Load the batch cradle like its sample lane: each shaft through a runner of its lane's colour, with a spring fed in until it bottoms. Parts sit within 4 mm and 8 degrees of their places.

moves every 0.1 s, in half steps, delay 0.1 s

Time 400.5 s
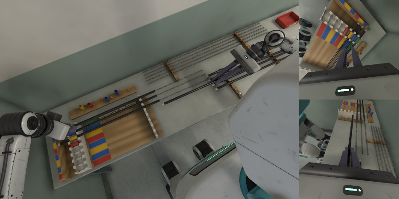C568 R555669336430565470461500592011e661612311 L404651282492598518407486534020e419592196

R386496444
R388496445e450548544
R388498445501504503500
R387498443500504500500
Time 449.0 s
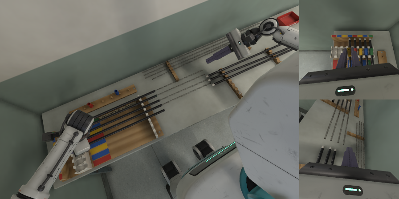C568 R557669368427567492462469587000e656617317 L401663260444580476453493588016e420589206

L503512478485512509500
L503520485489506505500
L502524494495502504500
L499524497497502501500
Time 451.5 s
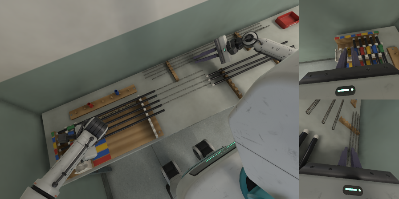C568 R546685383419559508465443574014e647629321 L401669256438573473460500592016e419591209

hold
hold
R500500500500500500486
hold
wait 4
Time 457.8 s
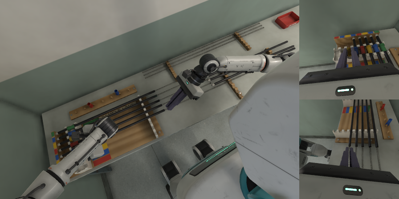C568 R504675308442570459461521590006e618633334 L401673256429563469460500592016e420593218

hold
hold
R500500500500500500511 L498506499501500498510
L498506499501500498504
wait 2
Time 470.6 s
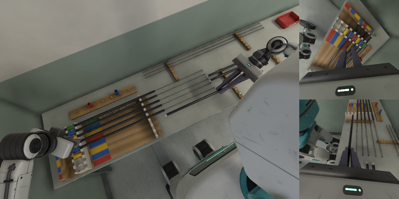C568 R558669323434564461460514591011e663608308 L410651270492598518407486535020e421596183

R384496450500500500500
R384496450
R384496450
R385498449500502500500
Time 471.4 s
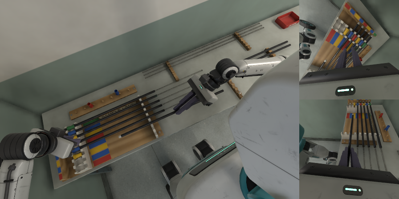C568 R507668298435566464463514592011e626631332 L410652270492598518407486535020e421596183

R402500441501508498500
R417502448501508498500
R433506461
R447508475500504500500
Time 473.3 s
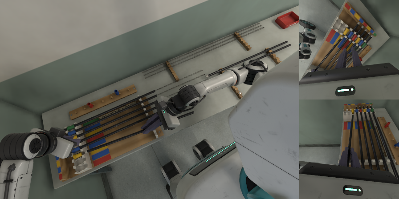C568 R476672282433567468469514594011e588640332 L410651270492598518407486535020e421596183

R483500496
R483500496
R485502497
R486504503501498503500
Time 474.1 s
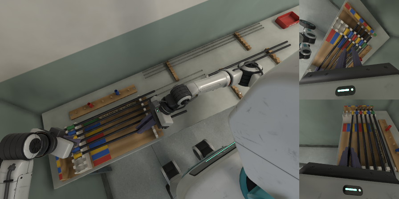C568 R469673284433564463463514592011e585641331 L410651270492598518407486535020e421596183

R488508504499496502500
R480500494500498500500
R475496491
R470496487
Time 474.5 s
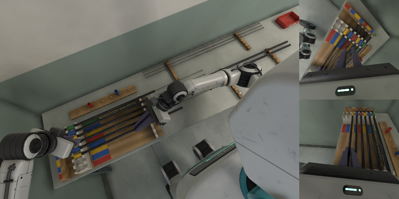C568 R465674284433563461460514591011e581641330 L410651270492598518407486535020e421596183

R467498485
R463500483
R463504483
R465506484
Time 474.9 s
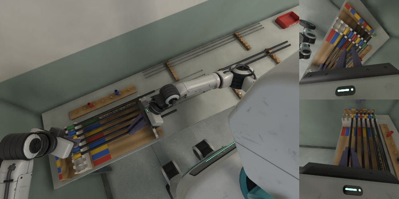C568 R458674280433564461460514591011e573641327 L410651270492598518407486535020e421596183

R467508485
R473506490
R479502491
R484500492
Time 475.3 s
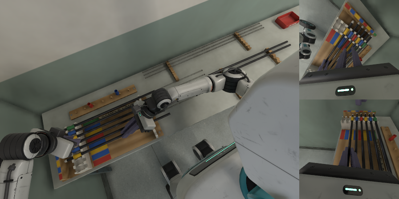C568 R451676278433563461460514591011e567641324 L409651270492598518407486535020e421596183

R486500493
R492500497
hold
hold
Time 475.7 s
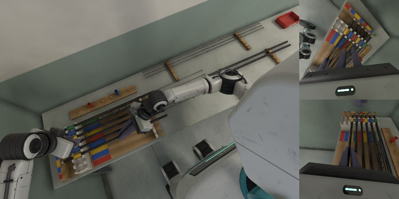C568 R449676277433563461460514591011e566641323 L410651270492598518407486535020e421596183

hold
hold
R500500500500500500510 L500500500500500500508
R500500500500500500506
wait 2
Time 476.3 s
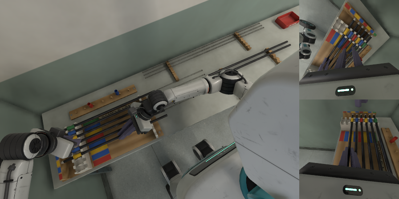C568 R449676277433563461460514591012e566641323 L410651270492598518407486535028e421596183

hold
hold
hold
hold
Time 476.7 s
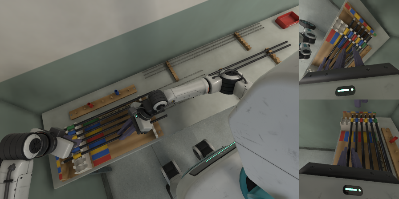C568 R449676276433563461460514591017e566641323 L410651270492598518407486535028e421596183

R502488504 L504502508501498498500
R506468509 L510506521505498496500
R519454522502500501500 L520512542511500495500
R539454542506500502500e539470535 L529518565515500491500e496490524
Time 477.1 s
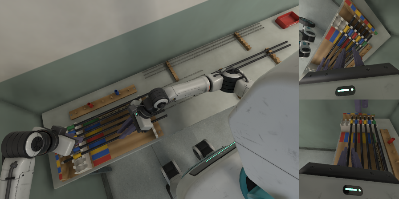C568 R451670279433563462461513591017e567638326 L412653274494597522407487533028e421596185

R561468564511500502500 L541524584520500487500e494490534
R578488582514500504500 L547528600524498485500e493498541
R586500592517500507500 L551530608527498484500e493502548
R589504594518500505500 L551530608528498483500e494506549
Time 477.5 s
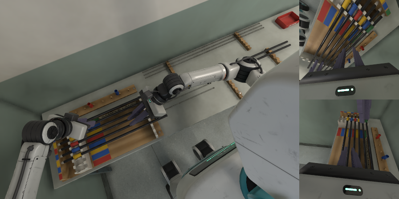C568 R467666296430565469461502592017e586634334 L422659296504592538405492531028e419594195

R591502595518500505500 L551528605528498483500e495510554
R591502595518500505500 L549526604527498484500
R589502594518500505500 L545524596526498486500
R589504594518500505500 L537522582522500488500
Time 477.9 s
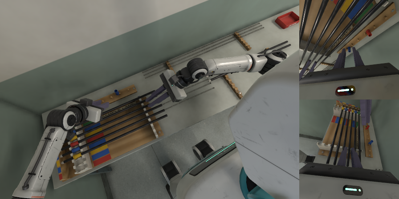C568 R487666317427566479462487591017e611631336 L433665318515582555404498529028e418597207

R588502596518500505500 L526526562515500491500
R589502594518500505500 L511538541511498495500
R589502594518500505500 L501540524
R589502594518500505500 L498530513
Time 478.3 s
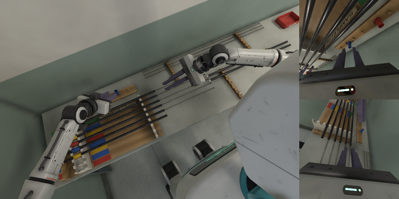C568 R507666339425565488463472589017e632627331 L436673328518577561404500528028e419602214

R589502597520500506500 L498516506
R591502595520500506500
R589502594518500505500
R589502594519500503500 L500500500
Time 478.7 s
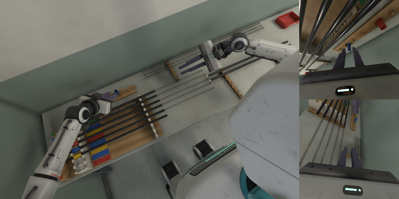C568 R527667360422562498465458584017e645624324 L436675329518577562404500528028e419603215

R587502593519500503500
R585500589518500505500
R571508578516500505500
R550522559514500504500e505500496
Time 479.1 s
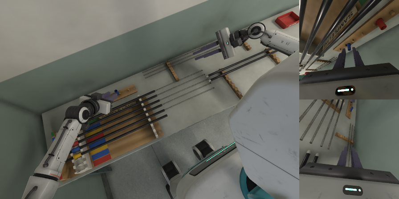C568 R546667379419559506466446577017e651622320 L436675329518577562404500528028e419603215

R523536534509502501500 Le501494503
R495550511504502501500
R483552496
R484538495
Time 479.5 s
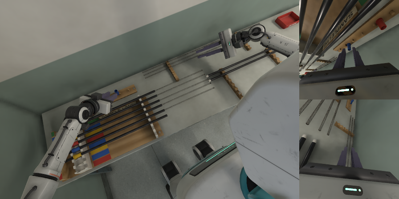C568 R547677383418557509468443575017e649625320 L436675329518577562404500528028e419602215

R492520497
R497508498 L500500500
R498502499
hold
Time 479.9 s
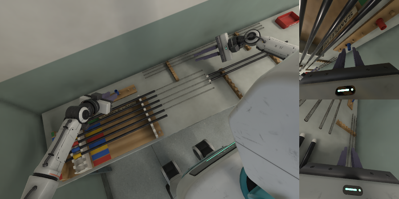C568 R546680383419557509468442575017e648627321 L436675329518577562404500528028e419602215

hold
hold
R486508503501500498497 L502512508
R473518504 L503524514500502500500
R471522505 L503530517
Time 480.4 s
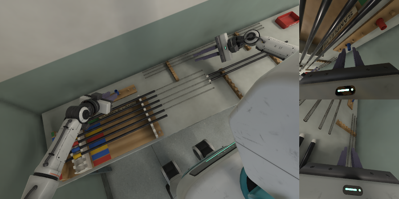C568 R544681383419558509467442575017e646628322 L436677330518577562404500528028e419604218

R475518502 L503528517
R479514503 L506524516
R483512503 L504522512
R490508501 L503518509
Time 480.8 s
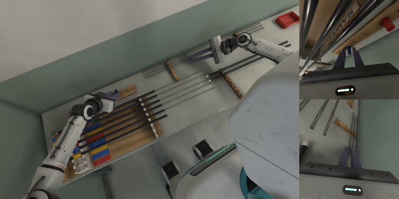C568 R538685384419558509467442575014e642631323 L437683334518577561404500529028e420606222

L502514508
hold
hold
hold
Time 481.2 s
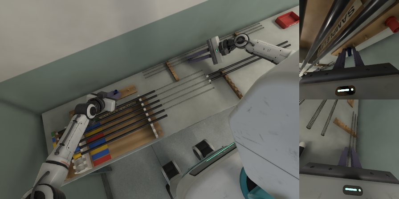C568 R537685384419558509467442575014e642631324 L438685335518577562404500529028e421607223

R500500500500500500486 L500500500501500498485
hold
hold
hold
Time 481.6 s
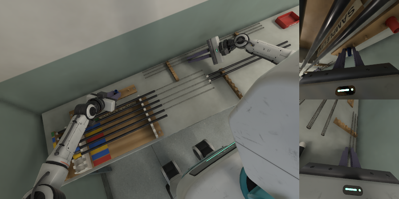C568 R537685384419558509467442575006e642631324 L438685335519576562404500529024e421608223

hold
hold
R502496501 L500498500
R511480505 L500480500500500500496
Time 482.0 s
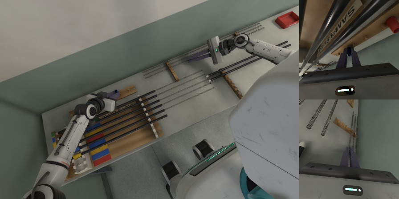C568 R537685384419558509467442575006e642631324 L438685335519576562404500529016e421608223

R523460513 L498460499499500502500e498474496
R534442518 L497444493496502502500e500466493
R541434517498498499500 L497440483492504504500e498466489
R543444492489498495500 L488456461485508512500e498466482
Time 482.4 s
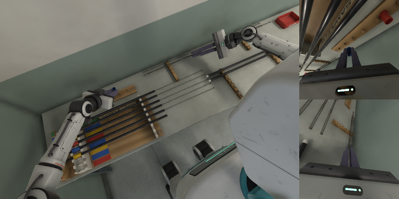C568 R544674387419558508467443575006e645626323 L437674334518578559405499530016e420602221

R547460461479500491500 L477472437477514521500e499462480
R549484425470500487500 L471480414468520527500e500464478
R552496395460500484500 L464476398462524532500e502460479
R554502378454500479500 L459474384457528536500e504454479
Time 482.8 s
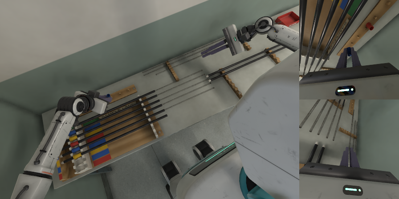C568 R555668372425566496463464586006e654617318 L431668316508592539411489545016e420593215

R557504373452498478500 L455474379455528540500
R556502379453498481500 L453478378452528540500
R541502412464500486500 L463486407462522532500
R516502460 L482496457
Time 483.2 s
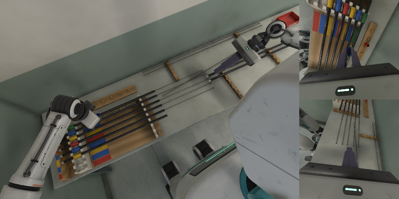C568 R567669348435571474461498592000e661610311 L421663291486599510426483565016e421586211

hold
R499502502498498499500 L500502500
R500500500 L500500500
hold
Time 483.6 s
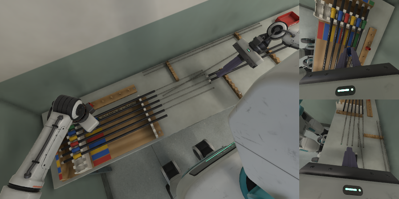C568 R567669347436571472460500592000e661610311 L421663290484598508427483566016e421586211

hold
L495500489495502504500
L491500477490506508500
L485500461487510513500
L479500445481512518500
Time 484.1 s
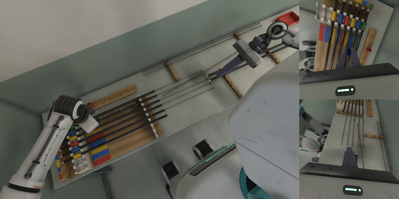C568 R567669347436571472460500592000e661610311 L419663287481598504430484569016e421585210

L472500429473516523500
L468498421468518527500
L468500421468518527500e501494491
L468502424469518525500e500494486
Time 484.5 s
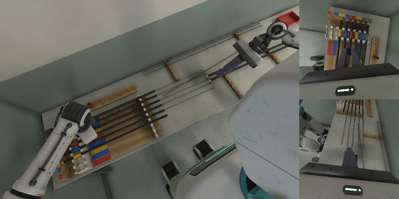C568 R567669347436571472460500592000e661610311 L413663271462592488442487581016e421585207

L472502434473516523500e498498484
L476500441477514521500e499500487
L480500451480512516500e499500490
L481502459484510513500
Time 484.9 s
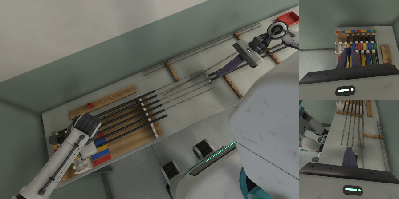C568 R567669347436571472460500592000e661610311 L407663256446581477455495589016e421585204

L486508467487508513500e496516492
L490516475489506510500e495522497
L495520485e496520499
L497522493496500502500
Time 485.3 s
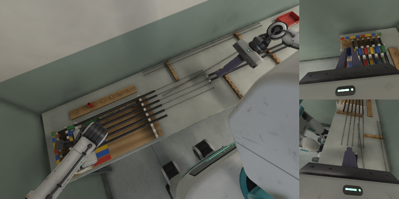C568 R567669347436571472460500592000e661610311 L404666250438574473460500592016e420588203

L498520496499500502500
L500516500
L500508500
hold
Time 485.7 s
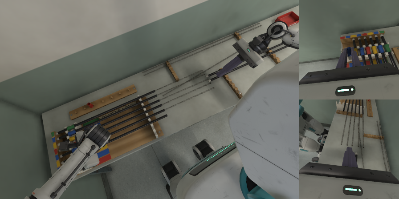C568 R567669347436571472460500592000e661610311 L404669249437573472460500592016e419590204

hold
hold
hold
R496506517500498500514
R489512538501494498500
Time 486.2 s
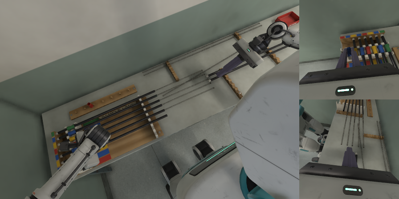C568 R567669348436571472460500591000e660611312 L404669249437573473460500592016e419590204

R483518563502490497500
R479524575502488497500
R478528569502490497500
R479532553502492497500
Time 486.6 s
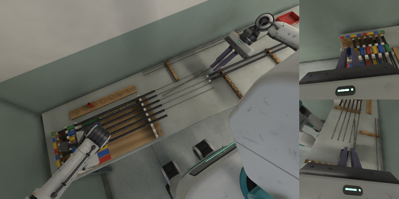C568 R562674363440573467452500588014e647621324 L404669249438573473460500592016e419590204

R481538526
R482542502
R487538494
R490530493
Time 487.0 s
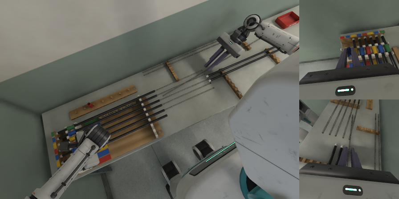C568 R559683365441573466450500587014e641626326 L404669249438573473460500592016e419590204

R491524496
R493520496
R497512498
hold
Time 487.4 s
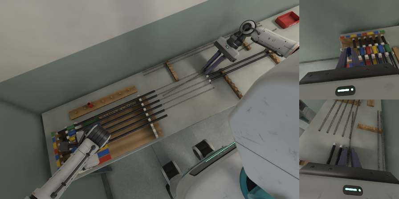C568 R557687364441573467451500587014e640627326 L404669249438573473460500592016e419590204

hold
hold
R500498500500500500486
hold
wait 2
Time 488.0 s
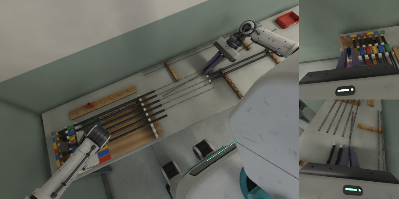C568 R557687364441573467451500587006e640627326 L404669249438573473460500592016e419590204

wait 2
R502492501
R503478499499500502500
R507470493499502502500
R512470486499504502500
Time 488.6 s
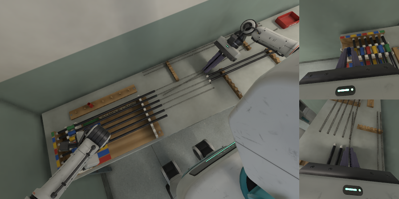C568 R558684364440573466451500587006e642626326 L404669249438573473460500592016e419590204

R515478474499504502500
R520490458499504502500
R524498449499506502500
R523500446499508502500
